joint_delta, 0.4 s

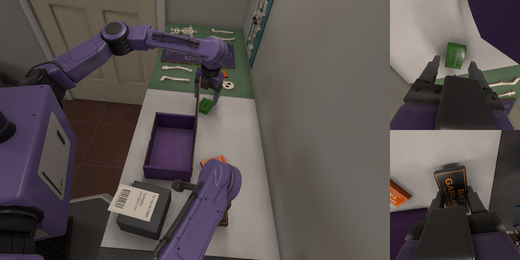R joints 127 44 56 102 -37 -93 92, 512 -184 36, 0 1 -100, -29 -96 -1, 56. L joints 111 33 72 65 -36 -112 -65, 630 255 59, 0 0 -100, -75 66 0, 72. Torso joints 555. Base. Camera 380 -375 669, 21 60 -77, 97 -24 8

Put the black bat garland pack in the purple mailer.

R619611520602650396555495 L500501500500500500499500 B500500500
